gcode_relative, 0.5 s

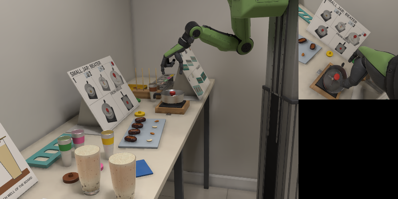R 349 -246 192, 0 0 -100, 94 -34 0, 47, tips 15 4 124, 15 89 126, 7 43 74, -10 40 66. Base. Camera 621 1272 510, -10 -95 -28, -99 11 -5

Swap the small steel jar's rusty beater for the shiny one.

M2
